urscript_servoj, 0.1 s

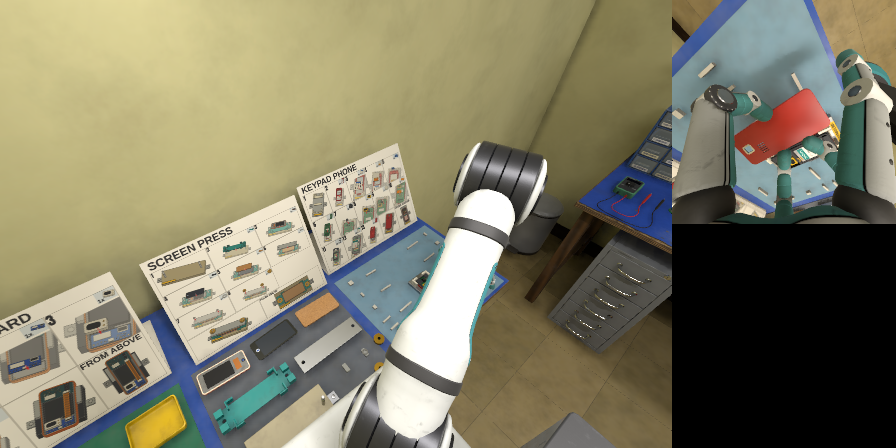R joints 67 47 90 0 44 -161, 287 -541 57, 0 1 -100, -6 100 1, 48, tips 0 -34 135, 89 -29 145, 18 25 133, -18 25 133, -89 -29 145. Torso joints 740. Base. Camera 7 133 850, 58 -43 -69, -60 -80 0
servoj([1.1759, 0.8145, 1.5760, 0.0067, 0.7619, -2.8131])
rq_move(178)
set_thumb([0.000, -0.034, 0.135])
set_index([0.089, -0.029, 0.145])
set_middle([0.018, 0.025, 0.133])
set_ring([-0.018, 0.025, 0.133])
set_little([-0.089, -0.029, 0.145])
set_torso([0.740])
set_base([0.000, 0.000, 0.0000])

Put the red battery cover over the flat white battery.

servoj([1.1125, 0.6823, 1.8172, -0.0698, 0.5846, -2.6702])
rq_move(202)
set_thumb([0.000, -0.027, 0.131])
set_middle([0.016, 0.022, 0.131])
set_ring([-0.017, 0.022, 0.131])
